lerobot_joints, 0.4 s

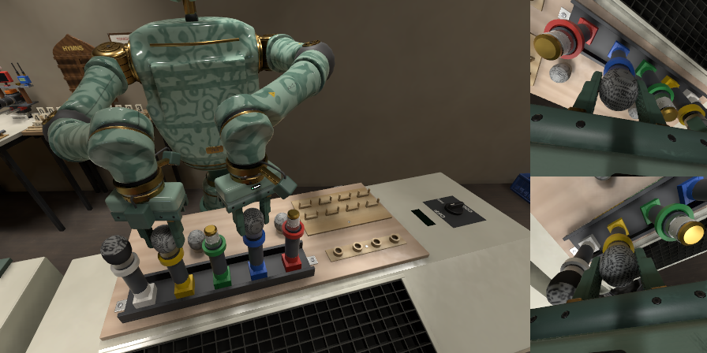R joints 76 13 -60 65 110 -131 -74, 566 -110 172, 1 0 -100, 25 97 1, 44. L joints 98 8 -103 58 129 -98 99, 566 59 171, 1 0 -100, 34 -94 0, 45. Torso joints 409. Base. Camera 902 18 523, -80 17 -58, 23 97 -4
{"right_j1.pos": 76.1, "right_j2.pos": 13.2, "right_j3.pos": -60.4, "right_j4.pos": 65.1, "right_j5.pos": 109.9, "right_j6.pos": -130.6, "right_j7.pos": -74.1, "right_grip.pos": 40, "left_j1.pos": 97.6, "left_j2.pos": 8.0, "left_j3.pos": -102.6, "left_j4.pos": 58.4, "left_j5.pos": 128.9, "left_j6.pos": -97.7, "left_j7.pos": 99.1, "left_grip.pos": 41, "t1.pos": 408.8, "forward.pos": 0.0, "left.pos": 0.0, "turn_left.pos": 0.0}

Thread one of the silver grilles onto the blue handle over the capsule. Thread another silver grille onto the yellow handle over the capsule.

{"right_j1.pos": 76.4, "right_j2.pos": 13.2, "right_j3.pos": -60.5, "right_j4.pos": 65.2, "right_j5.pos": 110.5, "right_j6.pos": -130.9, "right_j7.pos": -73.7, "right_grip.pos": 32, "left_j1.pos": 97.7, "left_j2.pos": 7.8, "left_j3.pos": -102.5, "left_j4.pos": 58.1, "left_j5.pos": 129.4, "left_j6.pos": -98.3, "left_j7.pos": 99.1, "left_grip.pos": 32, "t1.pos": 408.4, "forward.pos": 0.0, "left.pos": 0.0, "turn_left.pos": 0.0}
